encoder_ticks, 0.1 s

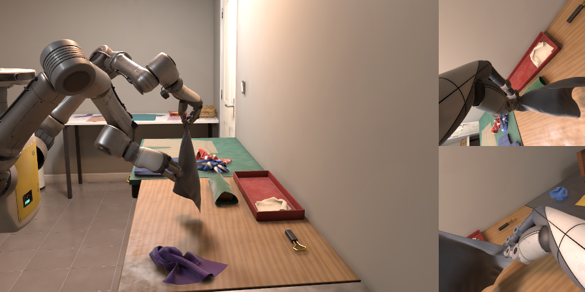R joints 135 47 -114 123 -123 68 5, 603 -50 215, 62 51 -60, 64 -77 0, 0, tips 17 43 135, 25 54 136, 9 54 137, -12 51 131. L joints 136 39 -107 92 99 -91 65, 645 90 352, -13 48 -87, -99 -14 8, 0, tips 18 -47 134, 27 -53 135, 8 -52 136, -11 -52 132. Torso joints 556. Base. Camera 577 -1319 571, 13 97 -21, 99 -13 1
3580,2580,745,3451,648,2817,2104,0,17,43,135,25,54,136,9,54,137,-12,51,131,3595,2494,836,3094,3178,1009,2789,0,18,-47,134,27,-53,135,8,-52,136,-11,-52,132,556,0,0,2048

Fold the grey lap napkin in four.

3605,2635,717,3437,682,2714,1966,0,21,77,118,21,36,127,6,41,130,-12,52,131,3582,2537,862,3143,3158,1036,2822,0,22,-77,119,20,-35,127,6,-42,130,-11,-52,131,556,0,0,2048
